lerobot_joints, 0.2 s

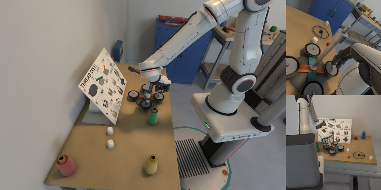R joints 5 15 124 -54 82 124, 412 -151 103, 0 -1 -100, -70 -72 1, 101, tips 22 5 177, 34 127 178, 9 127 178, -14 57 94, -31 55 85. Torso joints 508. Base. Camera 634 458 666, -18 -72 -66, -98 18 8
{"j1.pos": 4.9, "j2.pos": 15.5, "j3.pos": 123.8, "j4.pos": -54.1, "j5.pos": 81.8, "j6.pos": 124.5, "grip.pos": 74, "thumb_x.pos": 21.6, "thumb_y.pos": 4.8, "thumb_z.pos": 176.7, "index_x.pos": 33.8, "index_y.pos": 126.5, "index_z.pos": 178.2, "middle_x.pos": 9.0, "middle_y.pos": 126.9, "middle_z.pos": 177.6, "ring_x.pos": -14.2, "ring_y.pos": 57.0, "ring_z.pos": 93.7, "little_x.pos": -30.6, "little_y.pos": 55.3, "little_z.pos": 84.6, "t1.pos": 508.0, "forward.pos": 0.0, "left.pos": 0.0, "turn_left.pos": 0.0}

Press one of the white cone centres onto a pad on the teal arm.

{"j1.pos": 2.2, "j2.pos": 23.7, "j3.pos": 110.2, "j4.pos": -50.2, "j5.pos": 92.8, "j6.pos": 125.4, "grip.pos": 59, "thumb_x.pos": 21.6, "thumb_y.pos": 16.2, "thumb_z.pos": 176.7, "index_x.pos": 33.8, "index_y.pos": 115.2, "index_z.pos": 178.1, "middle_x.pos": 9.0, "middle_y.pos": 115.1, "middle_z.pos": 177.6, "ring_x.pos": -14.5, "ring_y.pos": 56.8, "ring_z.pos": 93.4, "little_x.pos": -30.4, "little_y.pos": 55.6, "little_z.pos": 83.9, "t1.pos": 508.0, "forward.pos": 0.1, "left.pos": 0.0, "turn_left.pos": 0.0}
